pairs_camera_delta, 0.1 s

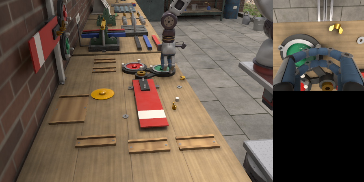R 159 -112 1249, 2 88 47, 9 46 -88, 0, tips 18 -6 130, 18 6 130, -18 7 132, -18 -7 132. Base. Camera 522, -1 -88 -47

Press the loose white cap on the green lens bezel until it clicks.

position x=+0 y=+11 z=+6 rotation rx=+0.0 ry=-0.1 rz=+0.1 thumb thumb_x=+0 thumb_y=+13 thumb_z=-9 index index_x=+0 index_y=-22 index_z=-15 middle middle_x=+0 middle_y=-23 middle_z=-18 ring ring_x=+0 ring_y=+23 ring_z=-18 | base forward=+0 left=+0 turn_left=+0.0
